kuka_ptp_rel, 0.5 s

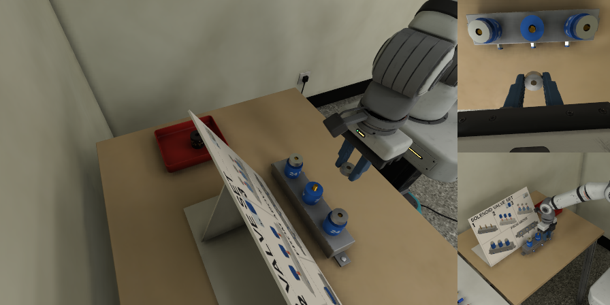R joints -17 18 110 0 52 -164, 510 142 108, 0 0 -100, 2 -100 0, 26. Torso joints 408. Base. Camera 854 316 514, -28 -58 -76, -90 43 1

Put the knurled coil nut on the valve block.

PTP_REL {A1 2.11, A2 7.14, A3 -11.77, A4 -0.16, A5 4.82, A6 -2.90}
GRIP(0.5)
